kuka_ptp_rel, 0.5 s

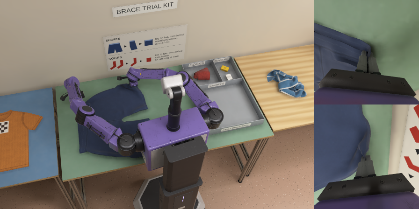R joints 100 -7 60 52 76 70 -45, 658 50 50, 42 -2 -91, 91 -3 42, 3. L joints 97 38 55 44 -29 -98 -60, 607 417 15, -14 -7 -99, 99 2 -14, 8. Torso joints 675. Base. Camera -779 402 1770, 56 -21 -80, -34 -94 1

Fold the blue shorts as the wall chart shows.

R: PTP_REL {A1 5.32, A2 2.39, A3 1.20, A4 6.38, A5 0.39, A6 2.76, A7 1.31}
R: GRIP(0.0)
L: PTP_REL {A1 6.54, A2 6.23, A3 -1.55, A4 11.84, A5 -6.02, A6 5.97, A7 1.61}
L: GRIP(7.2)
